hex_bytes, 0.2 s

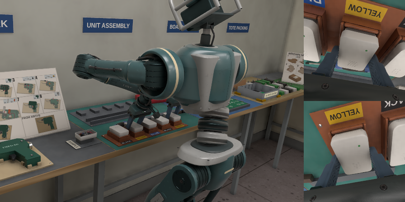R 159 571 1572, -17 97 18, -73 0 -69, 54. L -35 571 1390, -27 91 30, -73 0 -68, 54. Base. Camera 618, 3 30 95, 100 -9 0

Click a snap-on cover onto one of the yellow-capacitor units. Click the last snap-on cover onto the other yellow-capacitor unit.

7F17FE7BD8008008009837EA7F27BF800800800982800800800
